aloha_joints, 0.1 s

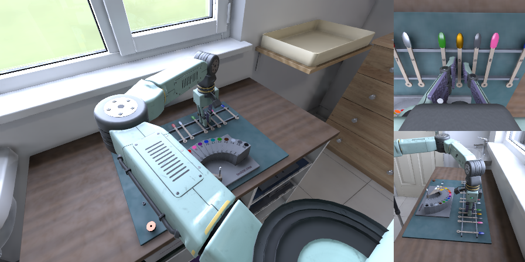R joints -16 96 95 85 83 86 115, 743 -258 35, 0 0 -100, -7 -100 0, 14. Torso joints 610. Base. Camera 273 91 546, 60 -38 -70, -57 -82 -3
[-0.275, 1.679, 1.658, 1.483, 1.455, 1.495, 2.011, 0.12, 0.610, 0.000, 0.000, 0.000]

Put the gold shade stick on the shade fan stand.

[-0.275, 1.679, 1.657, 1.483, 1.455, 1.495, 2.011, 0.00, 0.610, 0.000, 0.000, 0.000]
